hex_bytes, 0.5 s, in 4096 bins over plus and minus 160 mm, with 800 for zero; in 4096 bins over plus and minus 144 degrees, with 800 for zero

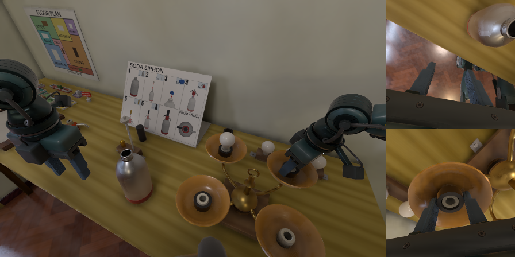R 271 389 304, -10 98 17, -86 0 -50, 44. L -274 320 240, 0 100 0, 98 0 -18, 54. Base. Camera 528, 0 63 77, 100 0 0

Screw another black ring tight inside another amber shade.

7FD7FD80389F7FFB599FB800800800800800800837800800800
